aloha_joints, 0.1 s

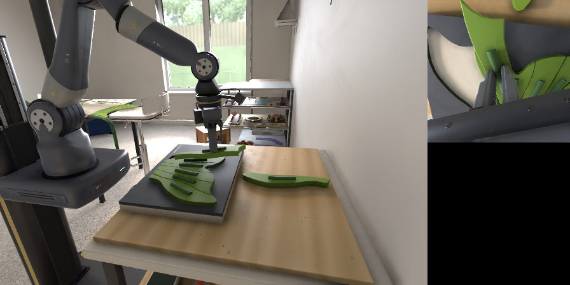R joints -8 34 87 0 57 -14, 514 67 96, 4 1 -100, 38 -93 1, 12. Torso joints 442. Base. Camera 678 -548 348, -24 90 -35, 97 24 -4
[-0.144, 0.585, 1.523, 0.004, 0.992, -0.243, 0.11, 0.442, 0.000, 0.000, 0.000]

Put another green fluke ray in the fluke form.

[-0.220, 0.530, 1.615, 0.012, 0.956, -0.215, 0.00, 0.442, 0.000, 0.000, 0.000]
